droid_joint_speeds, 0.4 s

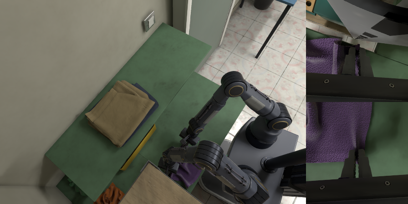R joints -23 58 6 104 -22 14 -32, 422 88 798, 8 37 -92, 98 -21 0, 5. L joints -21 52 -33 104 -27 33 119, 449 286 798, -4 34 -94, 99 12 0, 5. Torso joints 501. Base. Camera 374 346 2070, 26 -31 -91, -88 -47 -10

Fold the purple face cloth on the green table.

[-0.01, 0.00, 0.00, 0.01, 0.01, 0.01, 0.01, 0.93, -0.01, 0.00, -0.01, 0.02, 0.00, -0.01, 0.01, 0.94, 0.000, 0.000, 0.000, 0.000]
